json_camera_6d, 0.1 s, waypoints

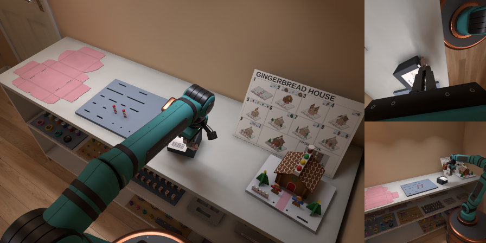R 31 77 1048, -8 63 78, -59 60 -54, 5. Camera 959, -5 -69 -72
{"arm": {"position": [0.031, 0.077, 1.048], "rotation": [0.805, 0.499, -0.322, -0.588, 0.599, -0.544], "gripper": 0.005}}

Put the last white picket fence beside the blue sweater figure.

{"arm": {"position": [0.125, 0.118, 1.003], "rotation": [0.839, 0.453, -0.301, -0.540, 0.622, -0.568], "gripper": 0.000}}
